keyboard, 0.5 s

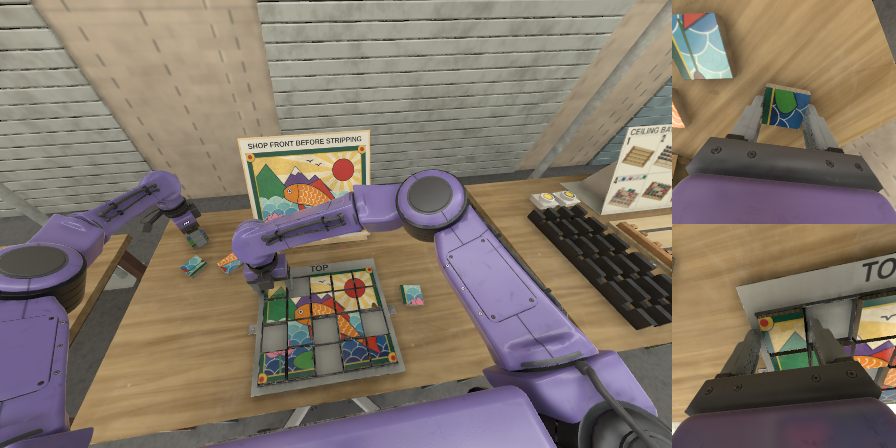R -167 573 277, 0 100 0, 99 0 14, 70. L -461 586 462, 0 100 0, -70 0 71, 55. Base. Camera 606, 0 75 66, 100 0 0

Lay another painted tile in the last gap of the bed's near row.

R> d50 r24 w21 e14 L> d41 r43 s33 e4 x9
